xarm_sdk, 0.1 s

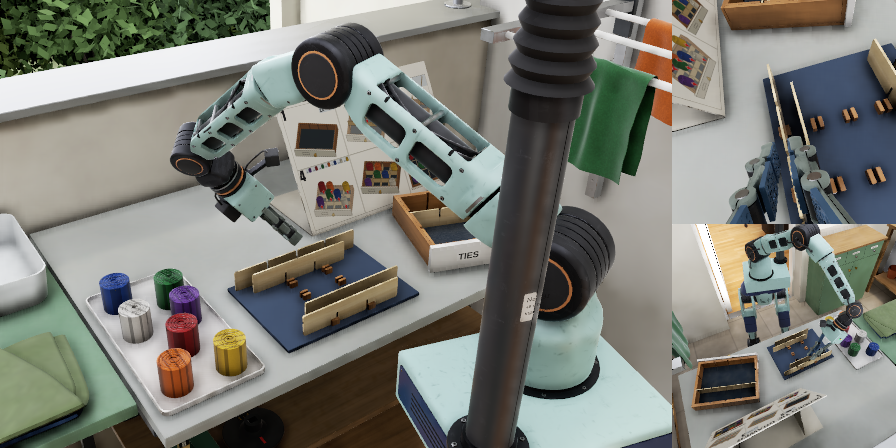R 580 175 95, 18 -60 -78, -96 -28 -1, 12. Base. Camera -555 484 816, 81 -29 -51, -33 -94 1
arm.set_servo_cartesian([579.8, 175.1, 94.9, -179.6, -38.6, -73.9])
arm.set_gripper_position(74)
base.move(0.0, 0.0, 0.0)

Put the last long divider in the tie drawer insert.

arm.set_servo_cartesian([583.4, 164.6, 72.5, -180.3, -38.9, -73.5])
base.move(-0.2, -0.1, 0.0)
